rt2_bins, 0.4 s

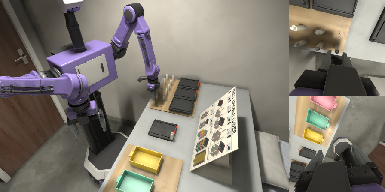R 473 -267 328, 0 0 -100, -58 -82 0, 94. L 348 272 94, 0 0 -100, 33 -94 0, 36. Base. Camera 941 -434 821, -55 57 -62, 75 65 -7

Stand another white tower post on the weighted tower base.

0 128 128 128 128 128 128 0 128 128 97 128 128 128 158 128 128 128
